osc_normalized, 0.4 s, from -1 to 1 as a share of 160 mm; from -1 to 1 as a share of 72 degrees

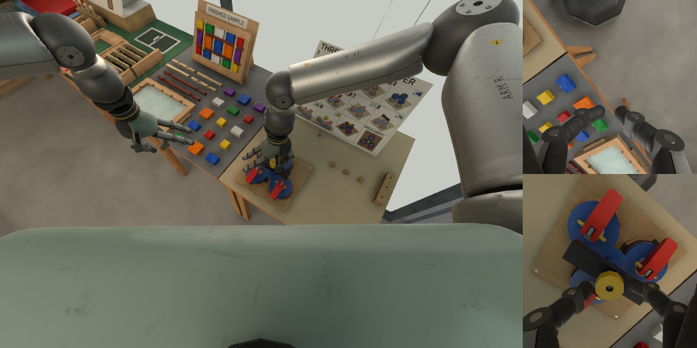R 448 -47 119, 1 0 -100, -10 99 0, 40, tips 0 -30 145, 23 102 129, 0 28 147, -23 101 131. L 446 312 223, 0 0 -100, -30 95 0, 10, tips 0 15 145, 23 -102 129, 0 -13 146, -23 -102 129. Base. Camera 117 1 729, 42 -1 -91, -1 -100 0

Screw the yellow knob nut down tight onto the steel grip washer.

[-0.004, 0.012, 0.000, -0.002, 0.002, 0.697, 0.36, 0.000, 0.000, 0.000, 0.000, 0.000, 0.000, 0.000, 0.000, 0.000, 0.000, 0.000, 0.000, 0.000, 0.000, 0.000, 0.000, 0.000, 0.000, 0.83, 0.000, 0.000, 0.000, 0.000, 0.000, 0.000, 0.000, 0.000, 0.000, 0.000, 0.000, 0.000, 0.000, 0.000, 0.000]
